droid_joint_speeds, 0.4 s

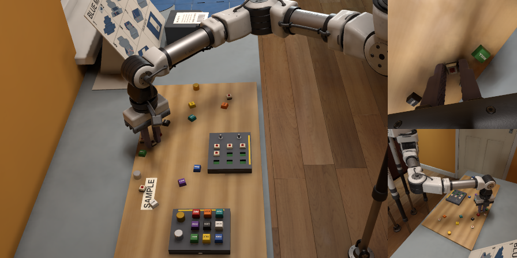R joints 48 83 -92 87 -97 87 -92, 806 -39 31, 0 0 -100, 75 66 0, 20. Torso joints 589. Base. Camera 570 855 885, 10 -73 -67, -99 -5 -9

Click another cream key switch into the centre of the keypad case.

[0.00, 0.00, 0.00, 0.00, 0.00, 0.00, 0.00, 1.00, 0.000, 0.000, 0.000, 0.000]
